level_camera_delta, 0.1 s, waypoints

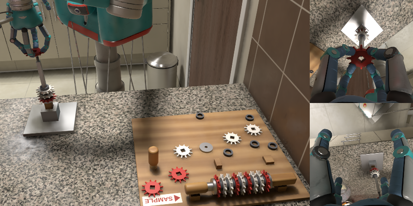R -431 390 1063, 0 100 0, 71 0 -70, 126, tips 0 -73 123, 72 0 123, 0 72 123, -72 0 123. L -354 420 841, 2 100 0, -99 2 -11, 35, tips 0 24 123, 24 0 122, 0 -24 123, -24 0 122. Base. Camera 1568, 0 59 81, 100 0 0

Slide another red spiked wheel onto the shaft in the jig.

R500501500 L500504500500500500485t500487494i483500493m500519491r518500492 B501500500
